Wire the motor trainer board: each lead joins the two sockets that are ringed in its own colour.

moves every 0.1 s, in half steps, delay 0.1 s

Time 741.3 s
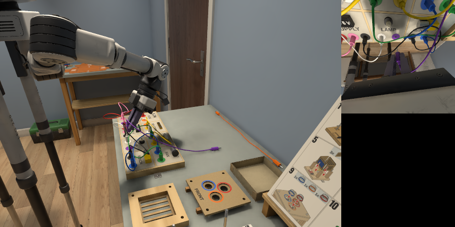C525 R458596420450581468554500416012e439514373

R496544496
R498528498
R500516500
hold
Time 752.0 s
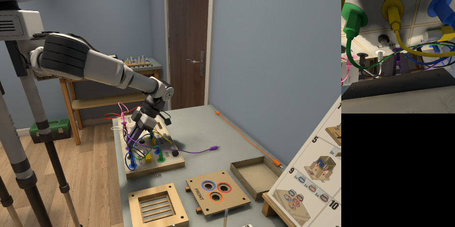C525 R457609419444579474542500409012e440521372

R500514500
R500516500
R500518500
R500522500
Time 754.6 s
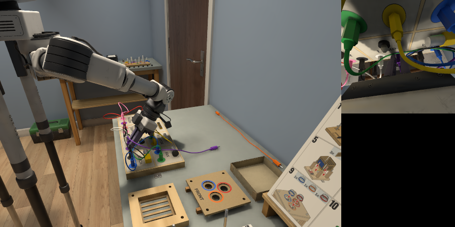C525 R458612419444579474542500409012e441523373

hold
hold
hold
R500500500500500500511
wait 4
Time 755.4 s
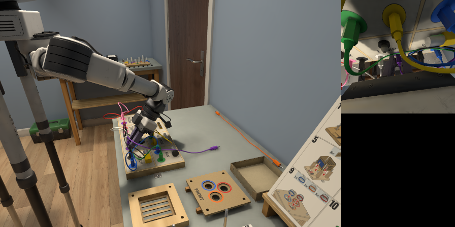C525 R458612419444579474542500409023e441523373

hold
R502492500
R506472502
R514448505504500496500
R524428507507502486500
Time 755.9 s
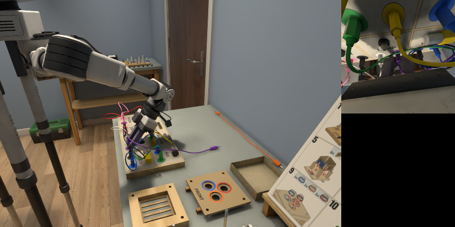C525 R458608419444579474542500409023e440519373

R532418507511502475500
R540420504515502467500
R548428506516502465500e443470475
R558436505516502465500e450506468
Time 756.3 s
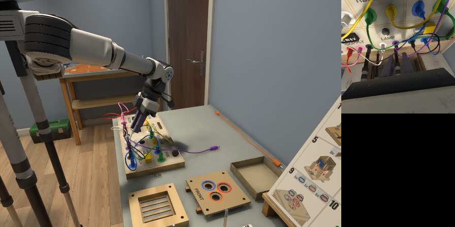C525 R466592421460590482541500409023e430509369

R568446505516502465500e463518472
R576456503516502463500
R582464502516502463500
R588474502516502463500
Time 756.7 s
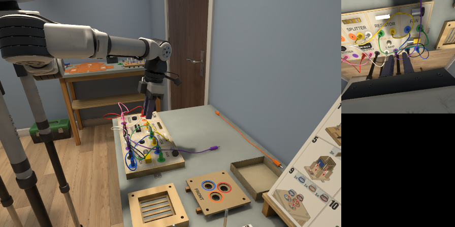C525 R480581422485599493540500408023e423511364

R594484502516502465500
R596494502514502463500
R596504502514502463500
R596514502516500463500
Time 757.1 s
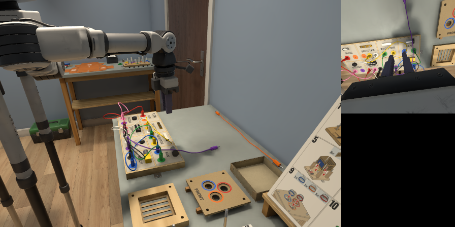C525 R499577422510599504538500408023e423516363

R594524502516500463500
R588534502514502463500
R580542502514502461500
R572548503516502461500
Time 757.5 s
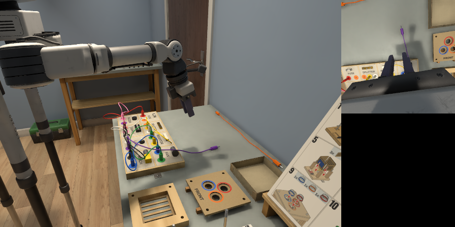C525 R518582422535593514538500407023e424527361

R564554501516502461500
R556560499514502463500
R544566502514502463500
R534570502514500461500
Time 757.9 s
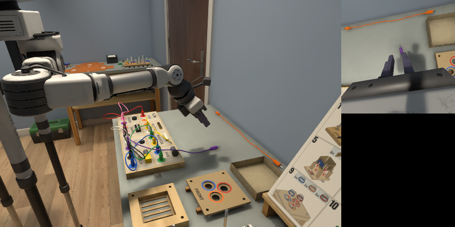C525 R531593422558578523537500407023e421544359

R522570503514500465500
R512568503511500475500
R506560504505502488500
R502546502502500494500
